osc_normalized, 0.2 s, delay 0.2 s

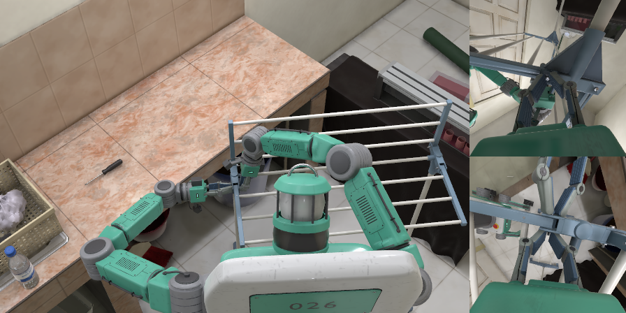R 513 133 152, -12 23 -97, 99 6 -11, 7. L 510 181 149, 6 -100 0, 89 5 -46, 8. Base. Camera -669 139 1821, 62 1 -79, -3 -100 -4

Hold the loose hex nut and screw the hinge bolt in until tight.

[0.000, 0.000, 0.000, 0.000, 0.000, 0.000, 0.89, 0.003, 0.003, 0.005, 0.044, -0.654, 0.005, 0.92, 0.000, 0.000, 0.000]
